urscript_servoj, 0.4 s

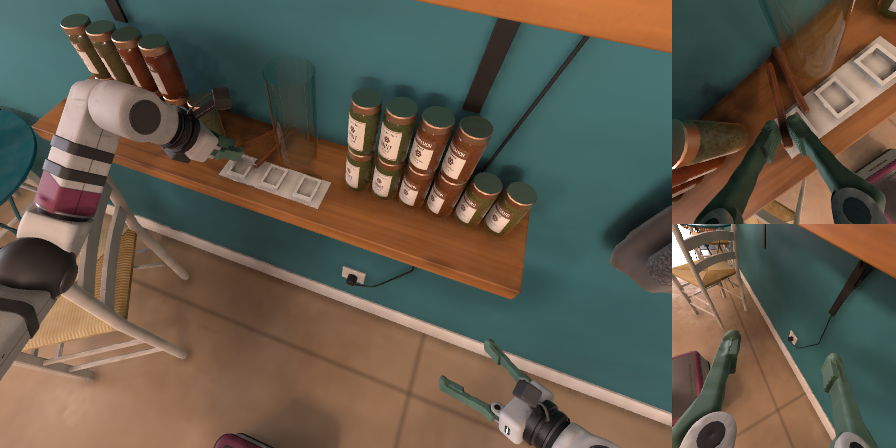R joints 16 44 60 -76 73 -82, 499 -311 833, 46 73 -50, 81 -58 -9, 100. L joints 63 30 58 -145 87 -22, 672 215 994, 56 -16 -81, -41 -90 -10, 10. Torso joints 687. Camera 315 -125 1479, 49 18 -86, 36 -93 1
servoj([0.2768, 0.7717, 1.0453, -1.3231, 1.2686, -1.4259]) # right
rq_move(0) # right
servoj([1.0942, 0.5281, 1.0132, -2.5312, 1.5198, -0.3797]) # left
rq_move(230) # left
set_torso([0.687])

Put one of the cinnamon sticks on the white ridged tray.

servoj([0.2784, 0.7707, 1.0423, -1.3246, 1.2684, -1.4268]) # right
servoj([0.8238, 0.6478, 1.4244, -2.2554, 1.4550, -0.3484]) # left
rq_move(239) # left
